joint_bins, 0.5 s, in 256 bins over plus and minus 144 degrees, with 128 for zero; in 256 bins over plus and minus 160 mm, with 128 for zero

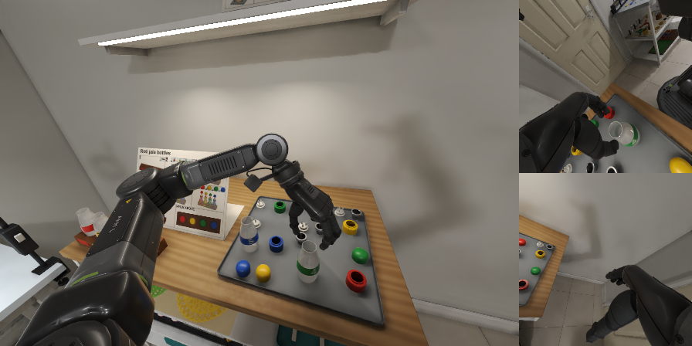R joints 123 35 -60 97 83 -115 58, 448 -158 408, 0 0 -100, 100 0 0, 96, tips 15 -12 123, 21 106 124, 4 106 125, -13 107 122, -28 104 102. L joints 96 60 -74 109 117 -75 -37, 424 185 159, 0 0 -100, -7 100 0, 52, tips 15 -13 124, 24 -80 126, 6 -80 125, -10 -40 66, -22 -39 60. Torso joints 218. Base. Camera 124 60 510, 65 58 -49, 63 -77 -7

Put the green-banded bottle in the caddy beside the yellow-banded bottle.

128 128 128 128 128 128 128 255 128 128 128 128 128 128 128 128 128 128 128 128 128 128 128 124 129 127 129 125 131 126 138 128 128 128 128 128 128 128 128 128 128 128 128 128 128 128 128 128 128 128
